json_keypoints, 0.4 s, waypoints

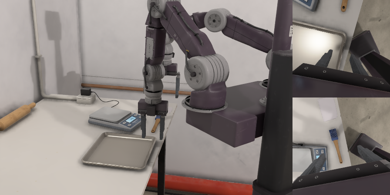R 513 24 145, 0 0 -100, -71 -71 0, 110. L 329 208 55, 1 0 -100, -71 -71 0, 60. Camera -700 900 632, 80 -51 -32, -54 -84 1
{"right": {"points": [513.4, 24.0, 265.3, 559.1, 69.9, 145.3, 467.6, -21.9, 145.3]}, "left": {"points": [327.7, 208.1, 175.2, 300.3, 179.7, 55.0, 356.7, 236.4, 55.4]}}

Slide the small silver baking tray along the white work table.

{"right": {"points": [512.6, 23.8, 265.7, 558.5, 69.7, 145.7, 467.0, -22.1, 145.7]}, "left": {"points": [326.9, 208.5, 252.7, 281.8, 162.1, 132.5, 373.5, 254.3, 132.8]}}
